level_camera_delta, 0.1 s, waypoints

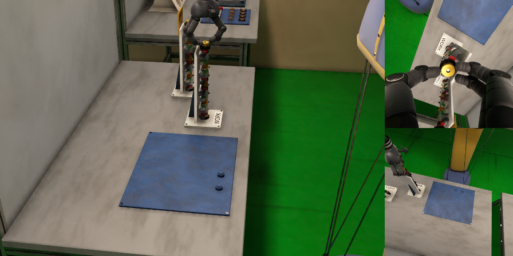R 46 684 1816, 0 100 0, -96 0 -29, 29, tips 0 -29 158, 15 22 161, -15 24 161. Base. Camera 1022, 0 51 86, 100 0 0

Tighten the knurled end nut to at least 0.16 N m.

R500499499500473500499t500502500i500502500m500501499 B500500500
